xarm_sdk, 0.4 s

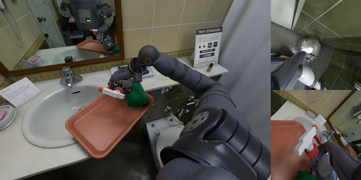R 443 -280 905, 7 2 -100, 82 57 6, 52, tips 17 12 125, 21 83 126, 4 76 125, -13 84 122, -29 82 109. L 260 243 483, 69 -70 -20, -22 -46 86, 96, tips 15 12 123, 21 -106 124, 4 -106 125, -13 -107 122, -28 -104 102. Base. Head -44 43. Camera 110 -57 1285, 53 -51 -68, -69 -72 0
right.set_servo_cartesian([443.5, -280.0, 905.5, 176.3, 1.3, 124.7])
right.set_gripper_position(461)
right.move_thumb(17.3, 12.4, 124.7)
right.move_index(20.8, 82.8, 125.8)
right.move_middle(3.6, 76.2, 125.3)
right.move_ring(-12.8, 84.3, 121.7)
right.move_little(-28.8, 82.4, 108.6)
left.set_servo_cartesian([260.3, 243.4, 482.8, 102.9, -27.7, 38.5])
left.set_gripper_position(850)
left.move_thumb(15.1, 12.0, 123.1)
left.move_index(21.1, -105.7, 124.2)
left.move_middle(4.0, -106.2, 125.3)
left.move_ring(-12.5, -106.9, 121.5)
left.move_little(-28.1, -104.4, 102.2)
base.move(0.0, 0.0, 0.0)
head.move(-43.9, 42.9)

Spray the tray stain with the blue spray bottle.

right.set_servo_cartesian([443.7, -285.8, 903.4, 176.3, 1.2, 124.7])
right.set_gripper_position(341)
right.move_thumb(14.3, 13.4, 124.5)
right.move_index(20.8, 84.4, 125.6)
right.move_middle(3.6, 71.2, 125.3)
right.move_ring(-12.8, 83.3, 121.7)
right.move_little(-26.9, 81.4, 109.1)
left.set_servo_cartesian([260.3, 243.4, 482.9, 102.9, -27.7, 38.5])
base.move(-0.1, 0.0, 0.0)
head.move(-43.7, 42.8)
